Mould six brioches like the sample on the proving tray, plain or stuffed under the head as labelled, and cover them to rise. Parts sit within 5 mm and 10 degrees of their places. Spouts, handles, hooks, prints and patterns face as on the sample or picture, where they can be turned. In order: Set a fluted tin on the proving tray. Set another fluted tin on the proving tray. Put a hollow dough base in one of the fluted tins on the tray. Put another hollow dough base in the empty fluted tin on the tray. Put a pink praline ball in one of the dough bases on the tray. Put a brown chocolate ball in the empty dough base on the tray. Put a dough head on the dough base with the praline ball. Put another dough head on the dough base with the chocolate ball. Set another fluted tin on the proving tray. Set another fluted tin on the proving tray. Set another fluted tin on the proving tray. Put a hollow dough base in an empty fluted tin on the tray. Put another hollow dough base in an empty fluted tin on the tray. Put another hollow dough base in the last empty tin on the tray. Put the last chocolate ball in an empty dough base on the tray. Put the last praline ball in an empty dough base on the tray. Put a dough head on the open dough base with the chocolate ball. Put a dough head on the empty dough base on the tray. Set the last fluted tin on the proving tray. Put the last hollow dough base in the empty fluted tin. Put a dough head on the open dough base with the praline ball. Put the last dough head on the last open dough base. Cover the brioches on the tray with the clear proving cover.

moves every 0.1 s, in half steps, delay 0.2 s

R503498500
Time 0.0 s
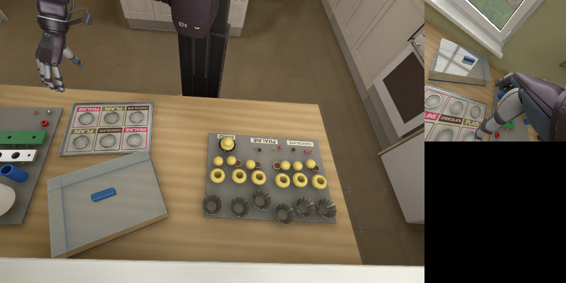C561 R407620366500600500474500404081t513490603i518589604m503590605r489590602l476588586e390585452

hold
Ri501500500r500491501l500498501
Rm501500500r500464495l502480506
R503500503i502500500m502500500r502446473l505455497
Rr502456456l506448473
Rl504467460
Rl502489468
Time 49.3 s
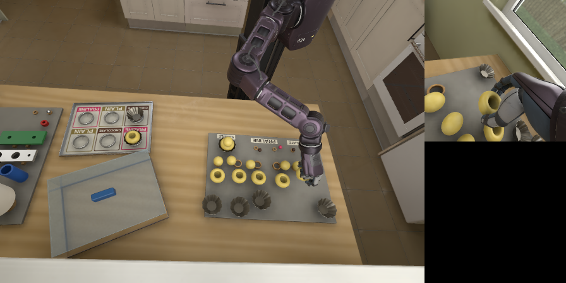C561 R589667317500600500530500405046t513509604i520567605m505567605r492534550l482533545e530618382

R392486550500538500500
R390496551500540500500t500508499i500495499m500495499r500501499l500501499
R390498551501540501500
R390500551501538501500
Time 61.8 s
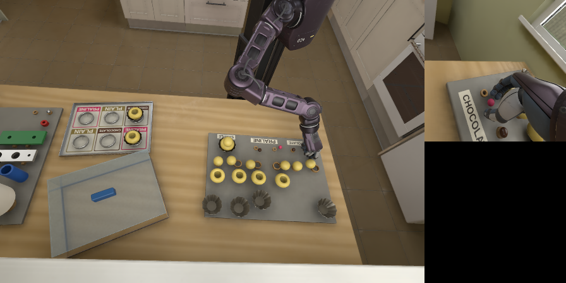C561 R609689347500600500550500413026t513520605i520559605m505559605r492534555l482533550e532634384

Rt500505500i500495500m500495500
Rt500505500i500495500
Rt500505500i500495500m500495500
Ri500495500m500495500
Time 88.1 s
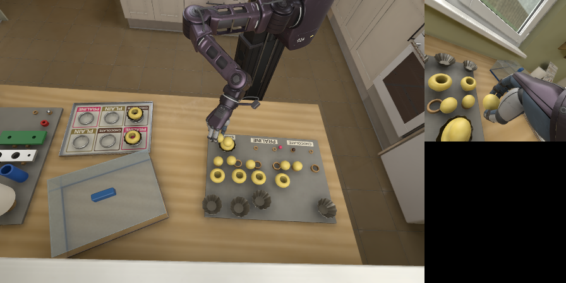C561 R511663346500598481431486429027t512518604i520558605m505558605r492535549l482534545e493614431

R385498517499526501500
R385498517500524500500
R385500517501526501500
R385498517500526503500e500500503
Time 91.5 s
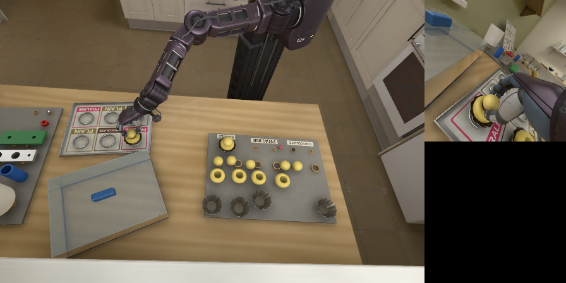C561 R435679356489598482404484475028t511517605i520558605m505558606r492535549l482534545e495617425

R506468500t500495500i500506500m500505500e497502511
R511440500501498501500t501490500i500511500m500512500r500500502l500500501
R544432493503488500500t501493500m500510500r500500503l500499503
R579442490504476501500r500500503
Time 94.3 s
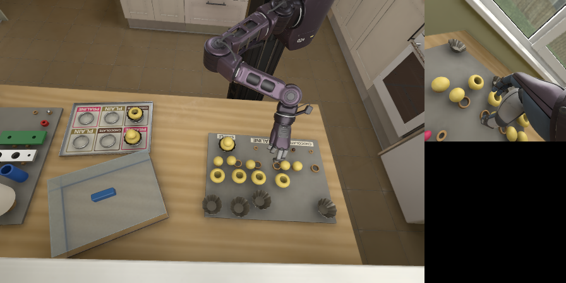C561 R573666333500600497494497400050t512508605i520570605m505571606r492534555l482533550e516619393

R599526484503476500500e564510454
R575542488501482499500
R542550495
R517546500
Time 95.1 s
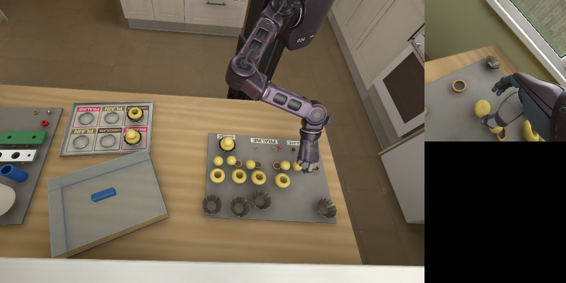C561 R595677329500600500513500401050t512508605i520570605m505571606r492534555l482533550e531623382

hold
hold
R500498503
R497498503
hold
R500500503
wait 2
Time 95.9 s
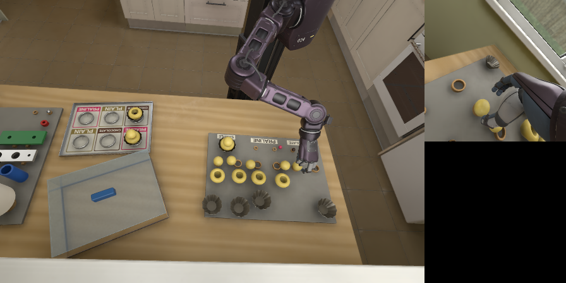C561 R595677329500600500512500401050t512508605i520570605m505571606r492534555l482533550e531623382

R501520501
R501540501
R501550501
R500542503
R500526503
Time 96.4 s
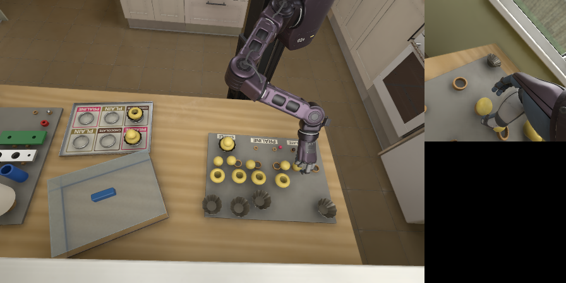C561 R595682329500600500512500401050t512508605i520570605m505571606r492534555l482533550e532626382

hold
hold
hold
Rt500512500i500488500m500488500
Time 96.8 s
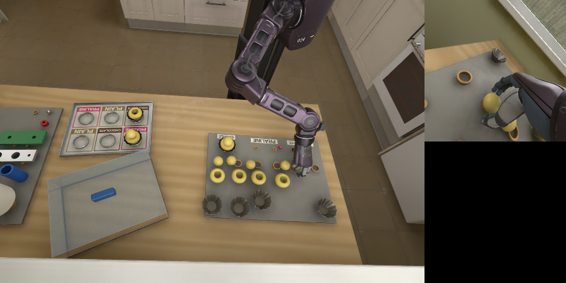C561 R595687329500600500512500401050t512508605i520570605m505571606r492534555l482533550e532627382

hold
Rt500511500m500489500
Rt501504499i500498499m500498499
Rt501505499i500498499m500499499r500500498l500500498
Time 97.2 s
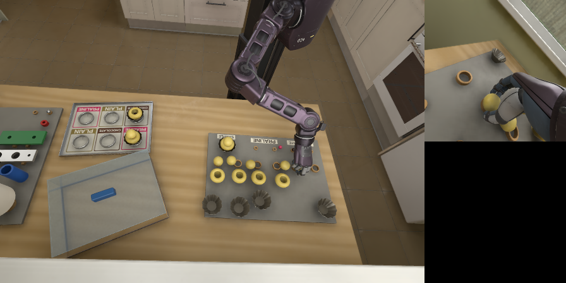C561 R595687329500600500512500401032t512516605i520560606m505560606r492534555l482533550e532627382

hold
R501494501t500506499i499496500m500496499r500500497
R501488501l501500498
R501472501r500500498
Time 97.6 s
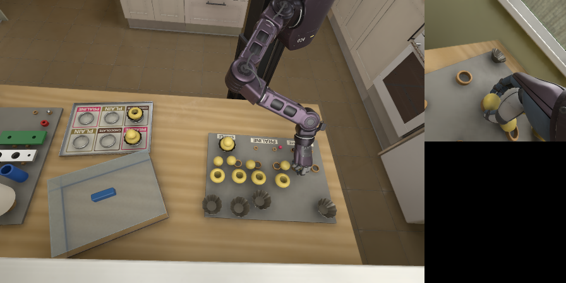C561 R595686329500600500512500401030t513517604i520560605m505561605r492534553l482533548e532627382

R500454503r500500498l501501498
R491430506500504500500
R477410508500512500500
R447414515500522500500
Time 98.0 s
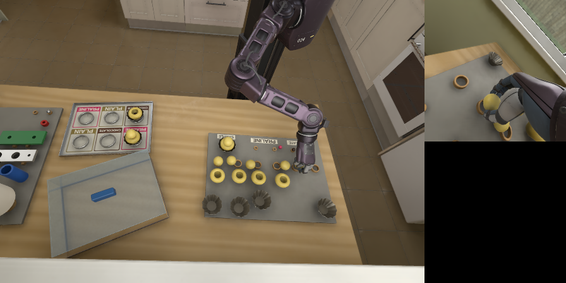C561 R594678329500600500512500401029t512518604i520559606m505559605r492534551l483534546e530624382

R416442523501530501500i500497499r500501499l500500499
R392472530501534501500
R384490530500536500500
R382496531499536501500
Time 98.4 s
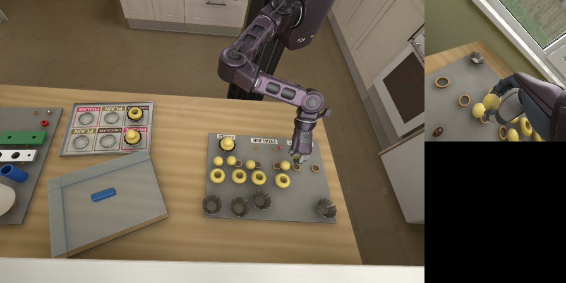C561 R580666333500600500493500400029t512518604i520559605m505559605r492535550l482534545e521619389

R382498531499536501500
R384500532501536501500
R382500534501536501500
R384500535501534501500
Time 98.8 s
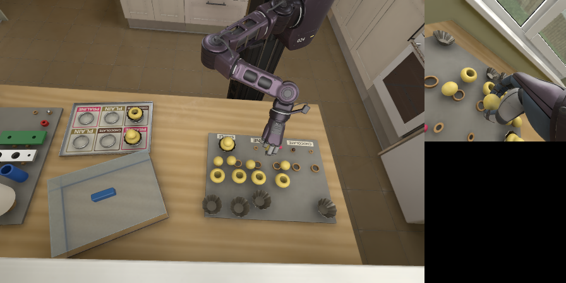C561 R556666339500600500469500405028t512518604i520559605m505559605r492535550l482534545e508617401

R385498537500534500500
R384500538500536500500
R384500538500536500500
R386500538501536501500e475474566
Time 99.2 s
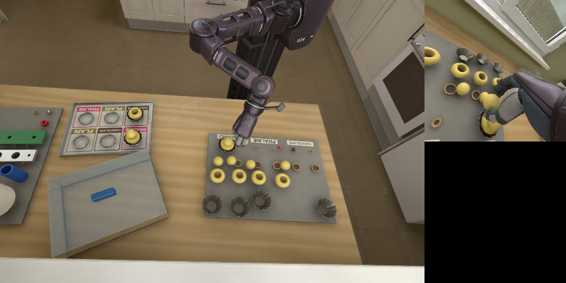C561 R533666346501600500448500415028t512518604i520559605m505559605r492535550l482534545e499614416

R386500538501536501500e482458559
R386498538501536501500e487446558
R388496540500534500500e494442551
R386498541499534501500
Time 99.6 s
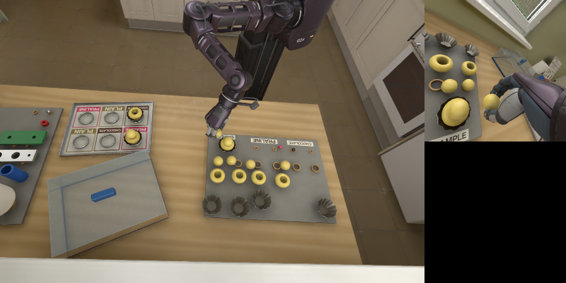C561 R510666353500600500429501430028t512518604i520559605m505559605r492535550l482534545e495607428

R386498541499536501500
R386498544501536501500
R388498545501536501500t500506499
R388500545501534501500
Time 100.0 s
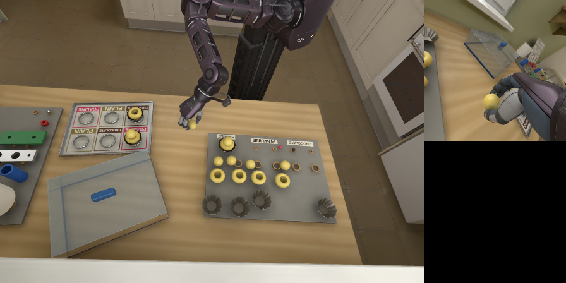C561 R487666361501600500414500449028t512518604i520559605m505559605r492535550l482534545e494600437

R391500545500536500500e497502520
R389498547500536500500
R389498547499536501500
R390498548500534503500
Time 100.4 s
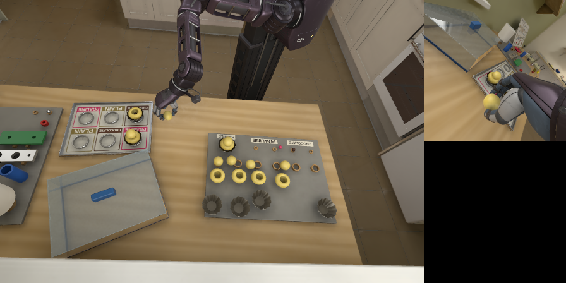C561 R464666370501600500404501471028t512518604i520559605m505559605r492535550l482534545e494599441

R392500550501534501500
R399506545501530501500e497522483
R410518540501524501500e497532480
R435530530500514503500
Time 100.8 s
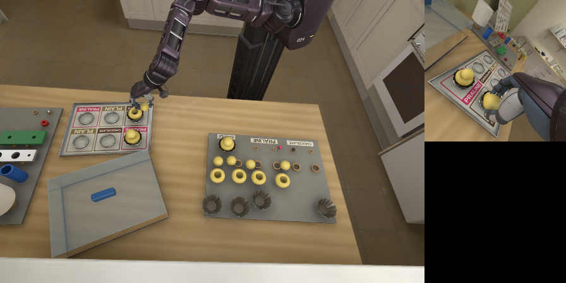C561 R442666379501600500400501494028t512519604i520559605m505559605r492535550l482534545e493601440

R467538515
R493532504
R504518499
hold
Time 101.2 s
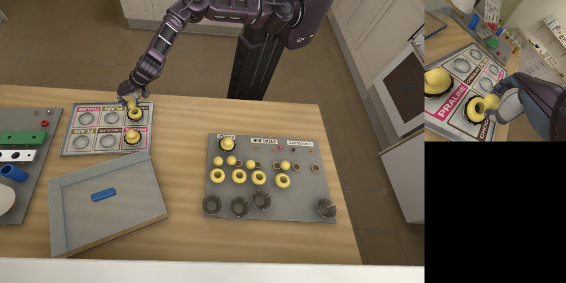C561 R433673384500600500400500500028t512519604i520559605m505559605r492535550l482534545e493605438

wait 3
R504498499
R506498497
hold
hold
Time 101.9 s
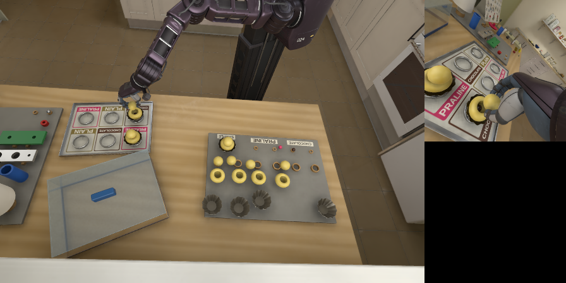C561 R433674383500600500400500500028t512519604i520559605m505559605r492535550l482534545e493606437

hold
R503514500
R501526499
R503530497
R503524497
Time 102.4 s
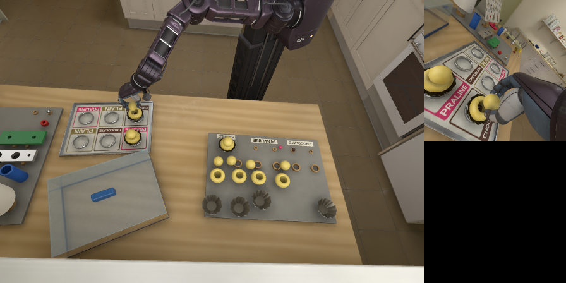C561 R434675383500600500400500500028t512519604i520559605m505559605r492535550l482534545e493607436

hold
hold
R503498500
hold
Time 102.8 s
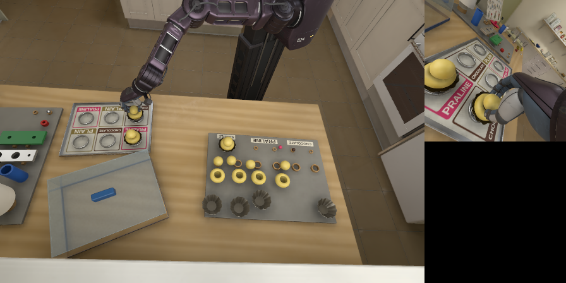C561 R433679383500600500400500500028t512519604i520559605m505559605r492535550l482534545e493608435

hold
Rt500503500i500499500m500499500
Rt500499500i500499500m500499500
Rt500498500i500502500m500502500
R504494499t500496500i500504500m500504500
R507466499t500490500i500511500m500512500r500500501l500500501
R516440496499498499500t501479500i500522500m500522500r500500502l500499502
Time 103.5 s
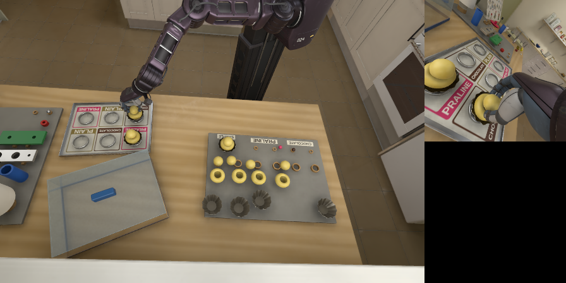C561 R433679383500600500400500500032t512516604i520561605m505561605r492535550l482534545e493608435

R547438479499490499500m500522500l500498502e501474530
R581454460496482499500t501485500i500513500r500500502l501499502
R602476448496478499500i500506500l501499502
R610490443494476497500t500497500i500503500r500500502
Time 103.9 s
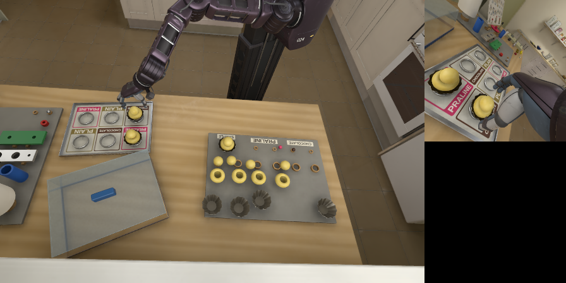C561 R441669379500600499400500494075t513496604i520582605m505584606r492535552l482532547e493603440

R611498442496476496500e500502492
R611500442496476496500r500500502l500500501
R611500442494476497500
R612500443494476497500i500502499
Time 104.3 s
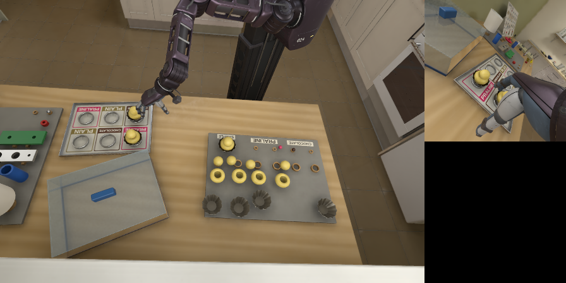C561 R462668368503600496402502478079t513493604i520583606m505586605r492535554l483532549e493601439

R612500443494476497500r500499501l500501501
R610500443496478496500
R611500442496478496500e505528456
R611500442494478497500
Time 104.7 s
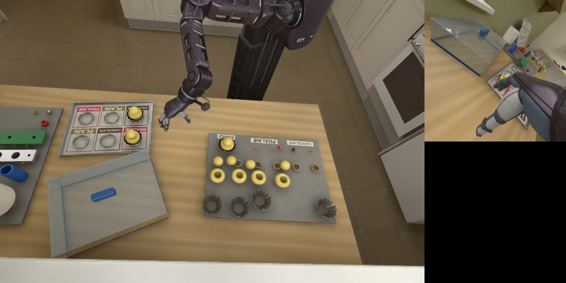C561 R484668356505600493407502463078t513493604i520582606m505586605r492534555l482533550e494602433

R611498442494476497500
R611500445496476499500
R611498445496476499500
R611500442494476497500
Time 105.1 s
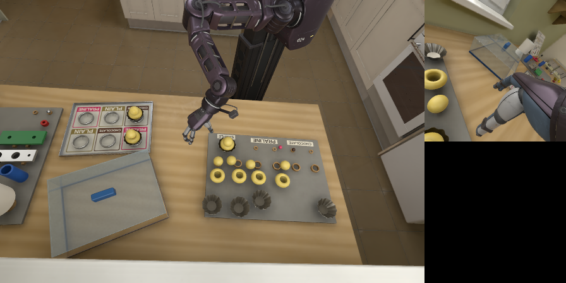C561 R506668345508599491414502448078t513493604i520582606m505586605r492534555l482533550e496608423

R611500442494476497500
R610500443494478497500
R610498443494478497500
R611498445494476497500
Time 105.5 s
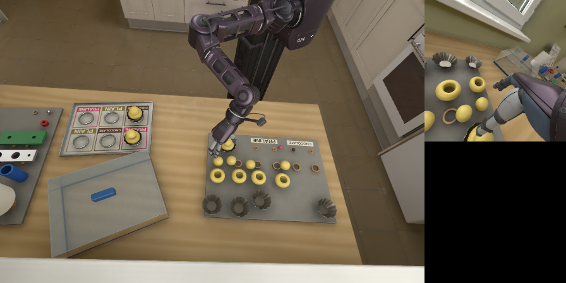C561 R527668334511599489424502435078t513493604i520582606m505586605r492534555l482533550e502614410

R610500443494476497500
R608500445494476497500
R608500445494476497500
R611498445494476497500
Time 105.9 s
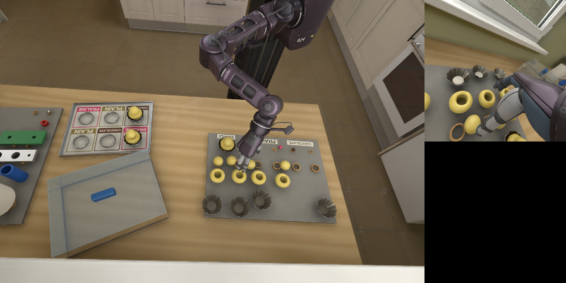C561 R549668323515598488435501424078t513493604i520582606m505586605r492534555l482533550e512622397

R611498445494478497500e571516441
R611498445494478497500e574504444
R608498445493476498500
R610498443493476498500
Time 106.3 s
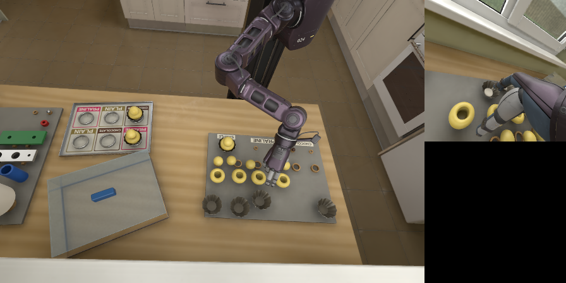C561 R570668311519598488447500415078t513493604i520582606m505586605r492534555l482533550e526626385

R608500445494476497500
R608500445494478497500
R607500446494478497500
R607504446494478497500
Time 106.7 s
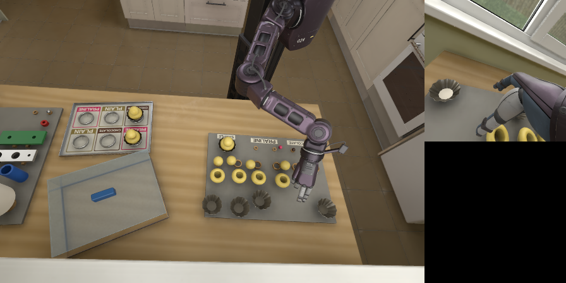C561 R592668300522597488462497408078t513493604i520582606m505586605r492534555l482533550e544627377

R592520454494482497500
R573540466496490499500
R541548482
R516544493
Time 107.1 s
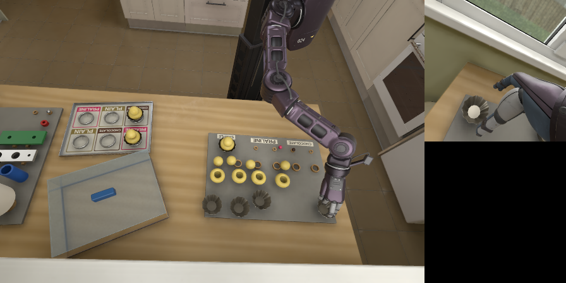C561 R611672290525596489474495404078t513493604i520582606m505586605r492534555l482533550e565629373

R500528500499500499500
hold
hold
hold
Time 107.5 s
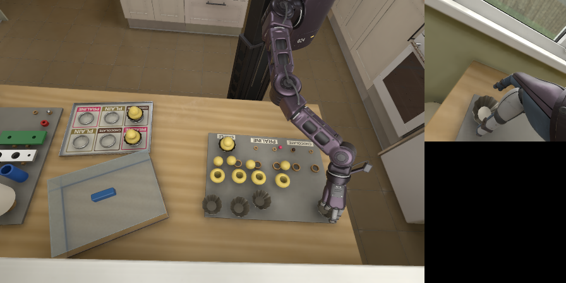C561 R613678289525596488474495404078t513493604i520582606m505586605r492534555l482533550e569632373

hold
hold
R499498504
R497498506
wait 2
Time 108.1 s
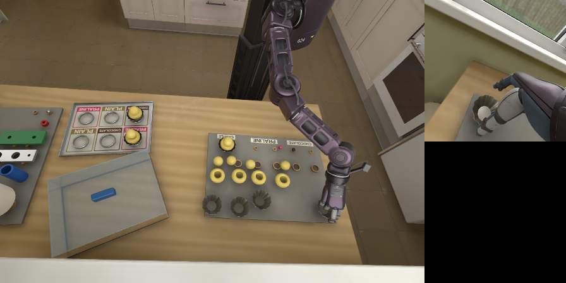C561 R612678289525596488474495404078t513493604i520582606m505586605r492534555l482533550e568632373

R501498504
hold
R501500504
R500514503
R501532501
R501542501
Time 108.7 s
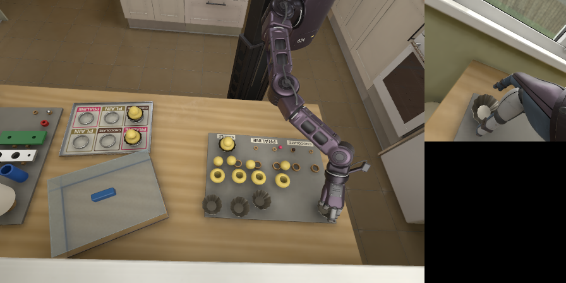C561 R612678290525596488474495404078t513493604i520582606m505586605r492534555l482533550e568632373

R503540503
R500526503
R500510503
hold
